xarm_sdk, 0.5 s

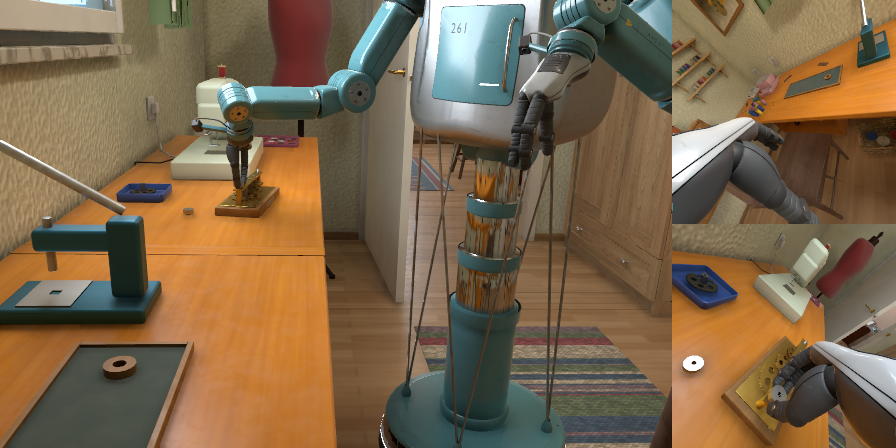R 393 -461 84, 1 0 -100, -68 -73 -1, 18, tips 14 28 125, 24 62 125, 6 62 125. L 406 319 269, 0 0 -100, -98 -20 0, 96, tips 15 12 123, 21 -106 124, 4 -106 125. Base. Camera 1171 758 413, -64 -71 -29, -75 66 2
right.set_servo_cartesian([393.3, -460.9, 84.0, -179.6, -0.3, -43.0])
right.set_gripper_position(163)
right.move_thumb(14.1, 28.4, 124.5)
right.move_index(24.1, 61.7, 125.2)
right.move_middle(6.4, 62.1, 124.7)
left.set_servo_cartesian([406.3, 318.9, 269.1, -179.9, -0.1, -78.7])
left.set_gripper_position(850)
left.move_thumb(15.2, 12.0, 123.1)
left.move_index(21.2, -105.6, 124.2)
left.move_middle(4.1, -106.2, 125.3)
base.move(0.0, 0.0, 0.0)

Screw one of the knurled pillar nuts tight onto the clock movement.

right.set_servo_cartesian([394.6, -459.9, 84.9, -180.0, 0.1, -64.5])
right.set_gripper_position(196)
right.move_thumb(14.3, 26.0, 124.5)
right.move_index(24.1, 63.0, 125.3)
right.move_middle(6.4, 64.4, 124.9)
left.set_servo_cartesian([406.6, 318.4, 269.6, -179.9, -0.1, -78.8])
base.move(0.0, -0.1, 0.0)
